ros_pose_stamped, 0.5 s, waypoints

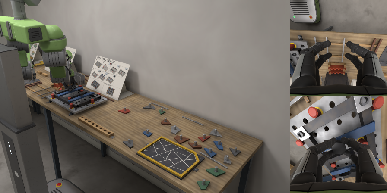R 438 258 104, 0 0 -100, 90 -44 0, 9, tips 18 -12 146, 18 13 146, -18 18 146, -18 -17 146. L 276 552 155, 0 0 -100, 2 100 0, 39, tips 18 27 146, 18 -28 146, -18 -27 146, -18 27 146. Base. Camera -631 -1396 873, 70 58 -41, 64 -77 0
right_pose: {position: {x: 0.4382, y: 0.2578, z: 0.1044}, orientation: {x: 0.850, y: 0.528, z: -0.002, w: 0.001}}
right_gripper: {position: 0.0088}
right_thumb: {thumb_x: 0.0183, thumb_y: -0.0119, thumb_z: 0.1456}
right_index: {index_x: 0.0184, index_y: 0.0128, index_z: 0.1455}
right_middle: {middle_x: -0.0184, middle_y: 0.0181, middle_z: 0.1460}
right_ring: {ring_x: -0.0184, ring_y: -0.0170, ring_z: 0.1458}
left_pose: {position: {x: 0.2759, y: 0.5517, z: 0.1549}, orientation: {x: -0.012, y: -1.000, z: 0.001, w: 0.002}}
left_gripper: {position: 0.0385}
left_thumb: {thumb_x: 0.0181, thumb_y: 0.0270, thumb_z: 0.1462}
left_index: {index_x: 0.0184, index_y: -0.0276, index_z: 0.1462}
left_middle: {middle_x: -0.0184, middle_y: -0.0269, middle_z: 0.1464}
left_ring: {ring_x: -0.0184, ring_y: 0.0269, ring_z: 0.1462}
base: {forward: 0.0000, left: 0.0000, turn_left: 0.000}

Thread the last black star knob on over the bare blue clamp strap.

right_pose: {position: {x: 0.4386, y: 0.2577, z: 0.1082}, orientation: {x: 0.849, y: 0.528, z: -0.003, w: 0.000}}
right_gripper: {position: 0.0000}
right_thumb: {thumb_x: 0.0165, thumb_y: 0.0012, thumb_z: 0.1396}
right_index: {index_x: 0.0214, index_y: -0.0081, index_z: 0.1355}
right_middle: {middle_x: -0.0154, middle_y: -0.0108, middle_z: 0.1321}
right_ring: {ring_x: -0.0154, ring_y: 0.0120, ring_z: 0.1318}
left_pose: {position: {x: 0.2762, y: 0.5521, z: 0.1548}, orientation: {x: -0.011, y: -1.000, z: 0.001, w: 0.002}}
left_gripper: {position: 0.0382}
left_thumb: {thumb_x: 0.0181, thumb_y: 0.0268, thumb_z: 0.1462}
left_middle: {middle_x: -0.0184, middle_y: -0.0270, middle_z: 0.1463}
left_ring: {ring_x: -0.0184, ring_y: 0.0264, ring_z: 0.1461}
base: {forward: 0.0001, left: -0.0001, turn_left: 0.000}
